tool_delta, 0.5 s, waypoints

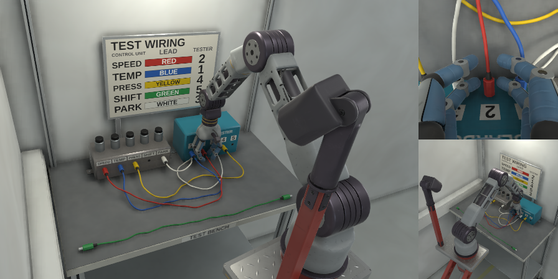R 76 850 1149, 1 100 -2, -91 1 -42, 24, tips 19 -21 147, 18 20 147, -18 20 146, -18 -20 146. Base. Camera 905, 6 56 83, 99 -10 0

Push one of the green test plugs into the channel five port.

R523497473500500503503t500499500i500502499m500502500r500498500 B500500500
